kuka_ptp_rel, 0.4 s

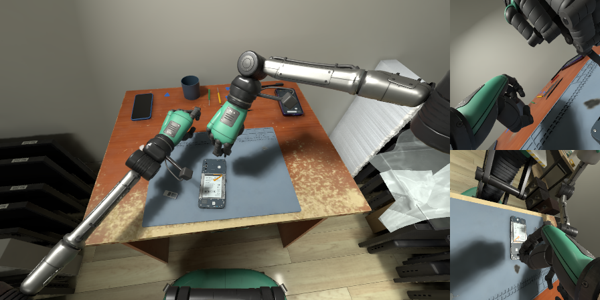R joints 93 24 -96 80 119 -77 -100, 463 -7 842, 13 6 -99, -84 54 -8, 0, tips 12 38 124, 21 48 122, 4 55 123, -9 33 67, -19 34 62. L joints 13 29 -27 104 -3 -8 22, 583 95 825, 73 -26 -63, -52 38 -76, 10, tips 17 -29 107, 18 -65 108, 6 -43 74, -10 -40 66, -21 -40 60. Torso joints 217. Base. Head 0 44. Camera 148 0 1257, 60 0 -80, 0 -100 0

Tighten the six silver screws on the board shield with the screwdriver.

R: PTP_REL {A1 0.37, A2 -6.06, A3 -0.60, A4 -7.18, A5 -0.57, A6 -10.40, A7 -17.54}
R: GRIP(0.4)
L: PTP_REL {A1 -0.09, A2 -0.16, A3 -0.02, A4 -0.27, A5 -0.11, A6 0.19, A7 -0.06}
L: GRIP(10.3)
SET_torso({t1 1.4})
